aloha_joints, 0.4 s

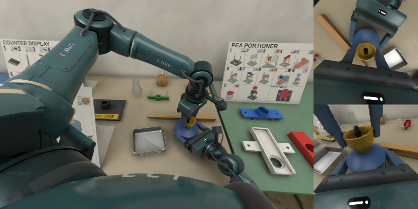R joints 19 16 -52 96 -118 23 -38, 437 113 34, 40 88 -24, 91 -41 0, 96. L joints 100 31 -113 104 -85 71 145, 436 109 97, 0 0 -100, -96 27 0, 54. Torso joints 384. Base. Head 32 46. Camera 98 43 513, 59 37 -72, 53 -84 0
[1.749, 0.535, -1.964, 1.816, -1.492, 1.242, 2.532, 0.49, 0.334, 0.288, -0.911, 1.670, -2.058, 0.398, -0.668, 0.87, 0.384, 0.000, 0.000, 0.000, 0.564, 0.797]

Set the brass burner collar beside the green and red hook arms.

[1.754, 0.536, -1.961, 1.817, -1.487, 1.246, 2.728, 0.39, 0.333, 0.287, -0.910, 1.670, -2.060, 0.399, -0.667, 0.76, 0.384, 0.000, 0.000, 0.000, 0.562, 0.796]
